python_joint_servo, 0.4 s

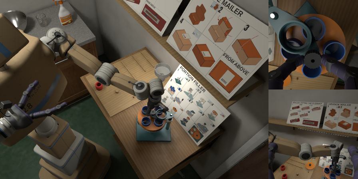R joints 80 41 -26 139 -53 4 -148, 284 -26 669, 18 98 -7, 98 -18 1, 126, tips 0 -74 146, 0 74 147. L joints 62 1 -7 38 37 -102 41, 553 314 228, 0 0 -100, -25 -97 0, 24, tips 0 20 146, 0 -21 146. Torso joints 746. Base. Camera 734 -254 1289, -27 51 -82, 89 46 0
right.servo_j([1.401, 0.711, -0.459, 2.420, -0.919, 0.069, -2.587])
right.gripper.move(0.126)
right.move_thumb(0.000, -0.074, 0.146)
right.move_index(0.000, 0.074, 0.147)
left.servo_j([1.078, 0.024, -0.129, 0.664, 0.640, -1.775, 0.724])
left.gripper.move(0.024)
left.move_thumb(0.000, 0.020, 0.146)
left.move_index(0.000, -0.021, 0.146)
torso.move(0.746)
base.move(0.000, 0.000, 0.000)

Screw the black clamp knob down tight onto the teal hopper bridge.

right.servo_j([1.402, 0.712, -0.459, 2.421, -0.919, 0.069, -2.585])
left.servo_j([1.039, 0.039, -0.107, 0.745, 0.510, -1.805, 0.521])
left.gripper.move(0.009)
left.move_thumb(0.000, -0.007, 0.133)
left.move_index(0.000, 0.017, 0.126)
